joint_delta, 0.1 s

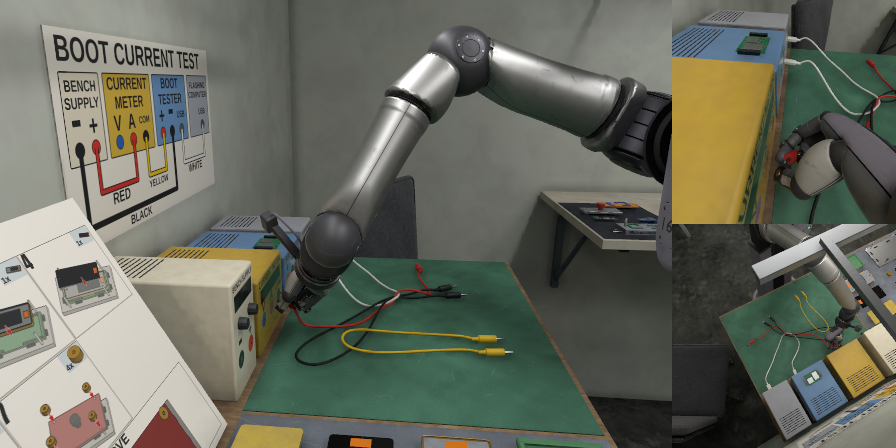R joints 116 8 19 85 94 60 24, 587 -223 863, 65 -17 -74, -48 -85 -23, 0, tips 9 37 90, 18 34 85, 5 37 56, -8 34 52. Torso joints 755. Base. Camera 557 522 1200, -8 -96 -26, -100 8 -1

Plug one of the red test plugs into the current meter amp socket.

R505503499505499500500509t504486501i497521506m500500504r500500503 B500500500
